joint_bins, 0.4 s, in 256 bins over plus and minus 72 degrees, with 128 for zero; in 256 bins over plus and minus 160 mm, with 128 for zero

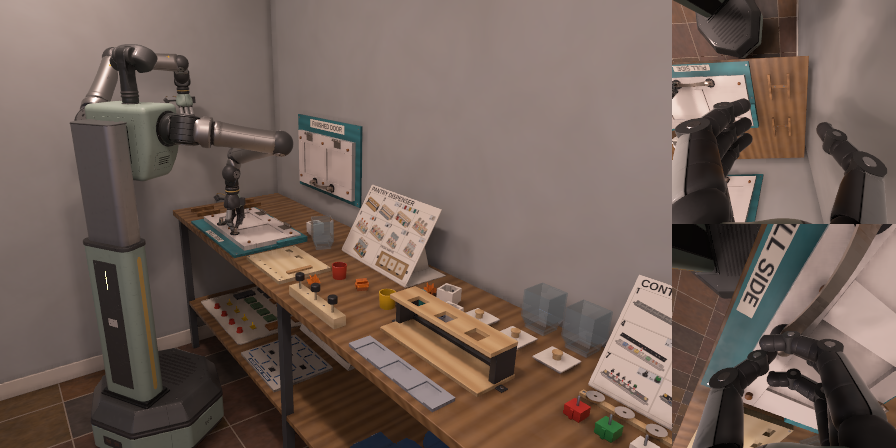R joints 75 57 -105 133 -75 -25 159, 320 -242 890, 0 1 -100, 100 7 0, 16, tips 0 -17 145, 23 -13 126, 0 16 148, -23 -13 126. L joints 139 19 -133 82 -76 49 12, 578 191 1272, -1 0 -100, 63 77 -1, 76, tips 0 48 145, 23 -46 147, 0 -46 146, -23 -46 147. Torso joints 823. Base. Camera -1442 -1523 1619, 86 39 -32, 41 -91 0

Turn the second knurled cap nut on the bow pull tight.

127 128 129 128 128 128 143 2 128 128 128 128 128 128 128 128 128 128 128 128 128 128 128 128 128 128 128 155 128 128 128 128 128 128 128 128 128 128 128 128 128 128 128 128
